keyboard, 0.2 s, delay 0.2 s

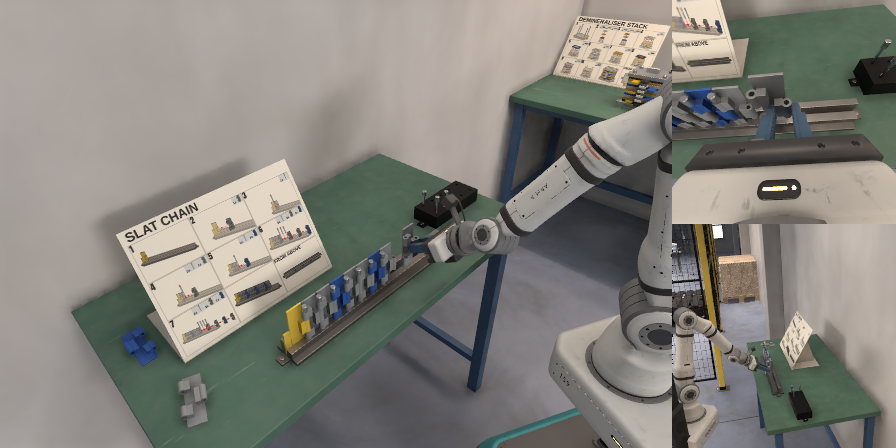R 151 682 850, -57 55 61, 73 0 68, 22. Base. Camera 782, -4 58 81, 100 6 0

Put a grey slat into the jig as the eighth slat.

> a4 f1 w2 j1 x22
